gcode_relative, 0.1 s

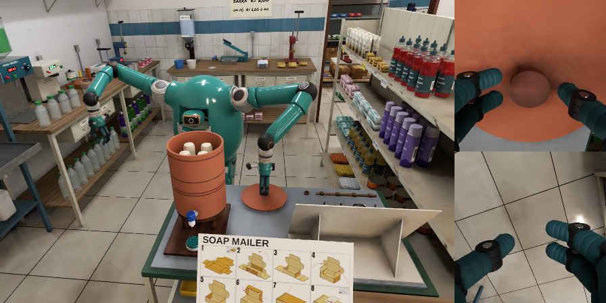R 307 -474 980, 0 0 -100, 2 100 0, 28, tips 0 -23 145, 12 22 146, -12 22 147. L 295 428 864, 0 -1 -100, -97 -26 0, 50, tips 0 34 146, 12 -33 147, -12 -33 146. Base. Camera 1400 719 1666, -81 -34 -47, -37 93 -4

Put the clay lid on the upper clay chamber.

T1 G91 G1 X0.0 Y0.0 Z0.0 A0.0 B0.0 C0.0 S28.2
T2 G91 G1 X0.2 Y0.4 Z-0.5 A0.0 B0.0 C0.0 S50.3
